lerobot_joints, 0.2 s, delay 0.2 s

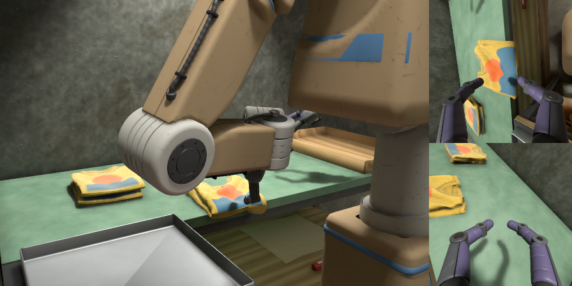R joints 50 41 -77 97 -21 -20 141, 492 -116 927, 55 57 -61, 81 -56 20, 24, tips 0 -21 146, 0 20 146. L joints 0 37 -76 129 52 -53 19, 290 143 880, 65 -28 -70, -72 4 -69, 62, tips 0 40 146, 0 -39 147. Torso joints 591. Base. Camera -389 614 1175, 84 -49 -24, -51 -86 1
{"right_j1.pos": 49.8, "right_j2.pos": 41.1, "right_j3.pos": -76.6, "right_j4.pos": 96.7, "right_j5.pos": -20.5, "right_j6.pos": -20.3, "right_j7.pos": 140.9, "right_grip.pos": 19, "right_thumb_x.pos": 0.0, "right_thumb_y.pos": -20.9, "right_thumb_z.pos": 146.1, "right_index_x.pos": 0.0, "right_index_y.pos": 19.9, "right_index_z.pos": 146.4, "left_j1.pos": 0.4, "left_j2.pos": 37.3, "left_j3.pos": -75.6, "left_j4.pos": 128.5, "left_j5.pos": 51.6, "left_j6.pos": -52.7, "left_j7.pos": 19.3, "left_grip.pos": 49, "left_thumb_x.pos": 0.0, "left_thumb_y.pos": 39.8, "left_thumb_z.pos": 145.7, "left_index_x.pos": 0.0, "left_index_y.pos": -39.0, "left_index_z.pos": 146.6, "t1.pos": 591.2, "forward.pos": 0.0, "left.pos": 0.0, "turn_left.pos": 0.0}

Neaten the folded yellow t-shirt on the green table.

{"right_j1.pos": 49.8, "right_j2.pos": 41.1, "right_j3.pos": -76.6, "right_j4.pos": 96.7, "right_j5.pos": -20.5, "right_j6.pos": -20.3, "right_j7.pos": 140.9, "right_grip.pos": 19, "right_thumb_x.pos": 0.0, "right_thumb_y.pos": -21.3, "right_thumb_z.pos": 145.8, "right_index_x.pos": 0.0, "right_index_y.pos": 19.8, "right_index_z.pos": 146.5, "left_j1.pos": 0.2, "left_j2.pos": 29.2, "left_j3.pos": -70.8, "left_j4.pos": 131.4, "left_j5.pos": 61.5, "left_j6.pos": -59.2, "left_j7.pos": 12.6, "left_grip.pos": 49, "left_thumb_x.pos": 0.0, "left_thumb_y.pos": 39.8, "left_thumb_z.pos": 145.7, "left_index_x.pos": 0.0, "left_index_y.pos": -39.6, "left_index_z.pos": 146.0, "t1.pos": 590.8, "forward.pos": 0.0, "left.pos": 0.0, "turn_left.pos": 0.0}
